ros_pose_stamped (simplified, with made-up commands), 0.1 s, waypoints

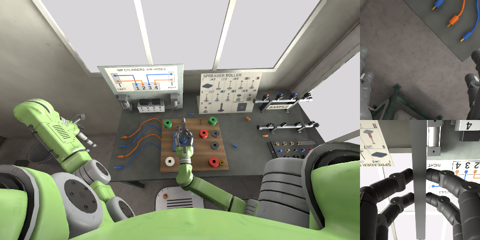R 435 -46 166, 100 -3 0, 3 100 -1, 10, tips 19 -13 146, 18 13 146, -18 13 146, -18 -13 146. L 407 471 222, 4 -5 -100, -75 -66 0, 126, tips 18 74 147, 18 -74 147, -18 -74 147, -18 74 147. Base. Camera 101 -3 840, 53 -4 -85, -7 -100 0
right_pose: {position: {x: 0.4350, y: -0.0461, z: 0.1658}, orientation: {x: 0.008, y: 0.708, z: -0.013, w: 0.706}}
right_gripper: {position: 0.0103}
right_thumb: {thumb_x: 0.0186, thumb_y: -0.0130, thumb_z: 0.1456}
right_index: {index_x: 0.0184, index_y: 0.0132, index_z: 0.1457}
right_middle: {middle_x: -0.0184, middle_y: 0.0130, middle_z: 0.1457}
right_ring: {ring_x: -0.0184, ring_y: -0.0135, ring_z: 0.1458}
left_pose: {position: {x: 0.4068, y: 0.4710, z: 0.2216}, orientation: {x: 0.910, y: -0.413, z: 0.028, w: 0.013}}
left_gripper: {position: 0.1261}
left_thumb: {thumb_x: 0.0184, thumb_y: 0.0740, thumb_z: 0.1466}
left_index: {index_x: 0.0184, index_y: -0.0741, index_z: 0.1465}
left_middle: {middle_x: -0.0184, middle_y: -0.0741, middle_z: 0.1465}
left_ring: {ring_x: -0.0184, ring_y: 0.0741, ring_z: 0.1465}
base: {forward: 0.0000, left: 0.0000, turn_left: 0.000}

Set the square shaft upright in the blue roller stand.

right_pose: {position: {x: 0.4349, y: -0.0462, z: 0.1578}, orientation: {x: 0.012, y: 0.709, z: -0.009, w: 0.705}}
right_gripper: {position: 0.0000}
right_thumb: {thumb_x: 0.0185, thumb_y: 0.0007, thumb_z: 0.1391}
right_index: {index_x: 0.0184, index_y: -0.0054, index_z: 0.1372}
right_middle: {middle_x: -0.0184, middle_y: -0.0055, middle_z: 0.1372}
right_ring: {ring_x: -0.0184, ring_y: 0.0053, ring_z: 0.1372}
base: {forward: -0.0004, left: -0.0002, turn_left: 0.000}
